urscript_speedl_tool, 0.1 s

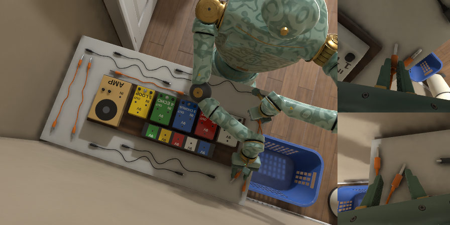R 313 1110 -90, -10 74 -66, -99 1 16, 44. L 394 1084 166, 2 99 -10, 98 1 21, 12. Base. Camera 1944, 0 98 17, 100 0 0

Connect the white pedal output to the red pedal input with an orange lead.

speedl(in_tool([-0.026, -0.001, 0.004, 0.00, 0.00, 0.00]), a=5) # right
rq_move(154) # right
speedl(in_tool([0.000, 0.000, 0.000, 0.00, 0.00, 0.00]), a=5) # left
rq_move(254) # left
set_base([0.000, 0.000, 0.00])
